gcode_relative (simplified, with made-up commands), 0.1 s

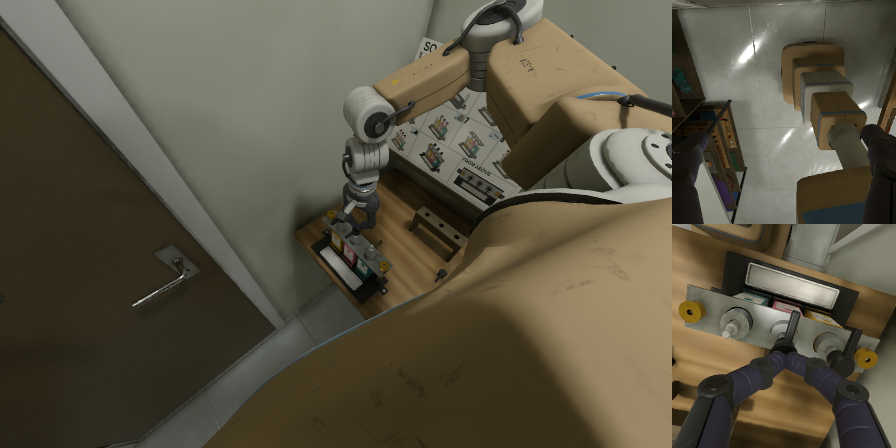R 314 -327 1052, 0 -1 -100, 97 24 0, 0, tips 0 -5 145, 0 7 146. L 332 230 1364, -18 0 -98, 0 -100 0, 126, tips 0 75 146, 0 -74 147. Base. Head -40 55. Camera 70 -47 1583, 44 -37 -82, -64 -77 0

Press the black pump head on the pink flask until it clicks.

T1 G91 G1 X-0.5 Y0.2 Z-2.5
T1 M100 (thumb) 0.0 7.1 -4.0
T1 M100 (index) 0.0 -10.0 -6.3
